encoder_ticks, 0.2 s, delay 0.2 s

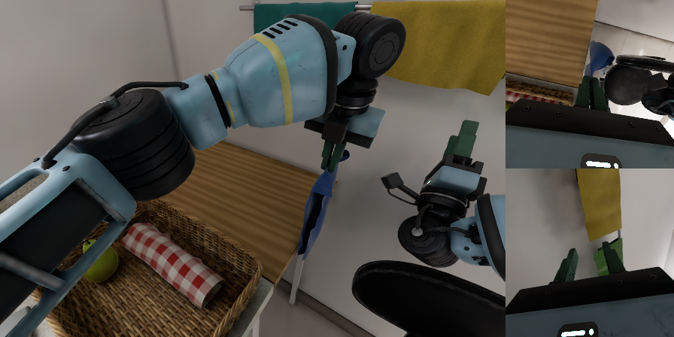R joints 130 36 -139 108 -26 -111 34, 604 -301 1204, 72 -32 61, -55 26 79, 45. L joints 122 -8 -78 52 87 -103 36, 552 -70 1149, 12 1 -99, -42 -91 -6, 4. Torso joints 458. Base. Head 10 35. Camera 168 15 1392, 81 14 -57, 17 -99 0
3527,2458,464,3276,1750,787,2434,45,3439,1954,1164,2640,3033,879,2452,4,458,0,0,2048,2161,2446

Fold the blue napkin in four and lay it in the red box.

3527,2457,464,3275,1750,787,2434,45,3487,1974,1161,2630,3056,869,2427,2,458,0,0,2048,2160,2444
